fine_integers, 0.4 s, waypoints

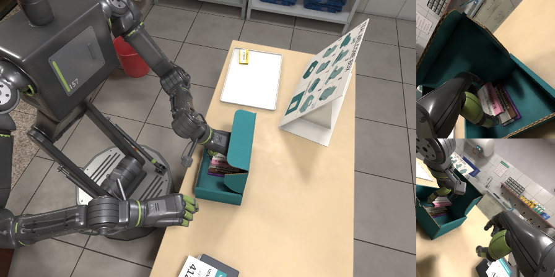R 554 -174 973, 31 28 -91, 66 62 42, 27, tips 15 18 124, 15 76 125, 6 44 75, -10 40 66, -21 39 59. L 547 72 882, 0 18 -98, -94 -33 -6, 54, tips 15 1 124, 15 -91 125, 6 -45 62, -10 -43 56, -22 -42 51. Base. Camera 748 -392 1759, -28 48 -83, 86 50 0
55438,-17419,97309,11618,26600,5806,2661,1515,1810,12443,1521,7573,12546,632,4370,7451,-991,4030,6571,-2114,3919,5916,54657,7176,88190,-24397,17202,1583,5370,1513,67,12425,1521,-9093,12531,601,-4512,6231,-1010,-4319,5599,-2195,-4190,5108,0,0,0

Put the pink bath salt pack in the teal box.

55403,-17404,97341,11610,26597,5793,2640,1520,1834,12439,1519,7579,12544,628,4372,7463,-996,4030,6559,-2168,3911,5908,54886,6910,83724,-24785,17559,1948,3863,1624,-1535,12517,1590,-7576,12540,604,-4434,6300,-1020,-4343,5574,-2157,-4195,5121,-11,-13,1
